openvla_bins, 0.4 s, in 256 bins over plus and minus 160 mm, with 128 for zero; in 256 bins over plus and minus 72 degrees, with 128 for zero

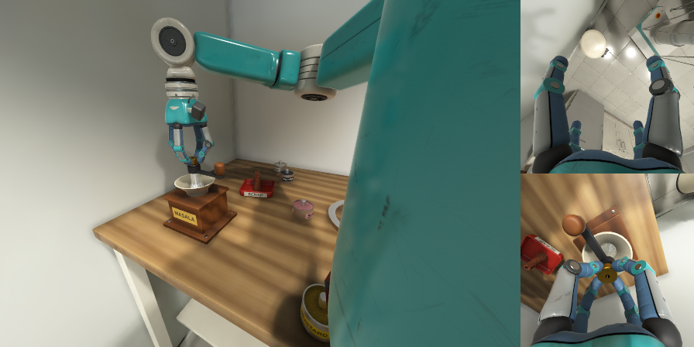R -156 -36 402, 0 92 38, -99 -7 15, 21, tips 0 -17 122, 17 0 122, 0 18 122, -17 0 122. L -461 114 -364, 0 92 38, 51 -33 79, 126, tips 0 73 123, 73 0 123, 0 -73 123, -73 0 123. Base. Head -59 22. Camera 1156, 0 -92 -38

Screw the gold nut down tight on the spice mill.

128 127 128 128 127 128 52 128 103 145 161 127 156 128 163 157 94 127 157 128 128 128 128 128 128 255 128 128 128 128 128 128 128 128 128 128 128 128 128 128 128 128 128
